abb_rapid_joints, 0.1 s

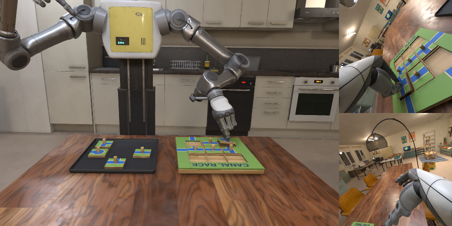R joints 39 44 3 119 -119 80 -112, 594 -149 493, 22 75 -62, 98 -18 13, 104, tips 9 -10 133, 25 112 135, 7 113 135, -11 113 131. L joints 9 58 -46 114 -5 -66 64, 538 398 59, 11 31 -95, -99 -5 -13, 1, tips 16 -38 135, 17 -60 136, 7 -48 68, -11 -46 60. Torso joints 794. Camera 1333 139 351, -97 5 -25, 5 100 1
T_ROB_R: MoveAbsJ [39.5,44.2,2.8,119.5,-119.4,80.3,-111.8], vmax, fine, tool0;
T_ROB_R: g_MoveTo 103.7;
T_ROB_R: Set_thumb [8.8,-9.9,133.1];
T_ROB_R: Set_index [24.9,112.2,134.9];
T_ROB_R: Set_middle [6.5,112.7,135.3];
T_ROB_R: Set_ring [-11.4,113.1,131.4];
T_ROB_L: MoveAbsJ [8.5,57.6,-46.5,114.2,-5.1,-66.0,64.1], vmax, fine, tool0;
T_ROB_L: g_MoveTo 0.7;
T_ROB_L: Set_thumb [16.4,-37.6,134.5];
T_ROB_L: Set_index [17.3,-60.4,135.9];
T_ROB_L: Set_middle [7.3,-48.4,68.2];
T_ROB_L: Set_ring [-10.7,-46.3,60.4];
Set_torso [794.2];

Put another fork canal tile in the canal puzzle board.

T_ROB_L: MoveAbsJ [8.6,57.6,-46.5,114.2,-5.1,-66.0,64.0], vmax, fine, tool0;
T_ROB_L: g_MoveTo 0.0;
T_ROB_L: Set_thumb [16.4,-49.6,130.2];
T_ROB_L: Set_index [19.3,-48.5,131.7];
T_ROB_L: Set_middle [7.3,-48.4,68.0];
T_ROB_L: Set_ring [-10.6,-45.8,60.3];
